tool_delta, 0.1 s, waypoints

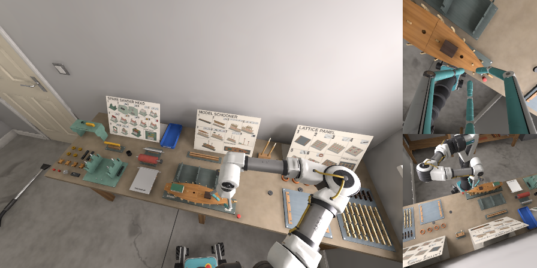R 110 883 262, 2 100 0, 99 -2 -14, 34, tips 0 -23 200, 21 12 199, -20 11 200. Camera 1030, 0 78 62, 100 0 0

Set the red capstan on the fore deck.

R479562507500500492491t500503499i497498499m503498499
